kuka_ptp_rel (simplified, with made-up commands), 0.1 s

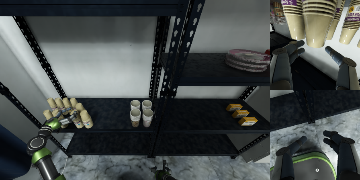R joints -3 -41 126 40 -53 76, 332 -172 432, 52 -12 -84, -18 -98 3, 44, tips 0 -31 145, 12 30 146, -12 31 146. L joints 46 4 109 66 -46 -148, 578 431 729, 81 -58 0, 58 81 1, 56, tips 0 37 145, 12 -36 147, -12 -36 146. Torso joints 258. Base. Head 0 38. Camera 117 1 1277, 79 0 -62, 0 -100 0

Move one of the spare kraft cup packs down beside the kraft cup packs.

R: GRIP(44.4)
L: PTP_REL {A1 0.43, A2 1.24, A3 2.47, A4 -1.81, A5 -2.86, A6 3.09}
L: GRIP(56.2)
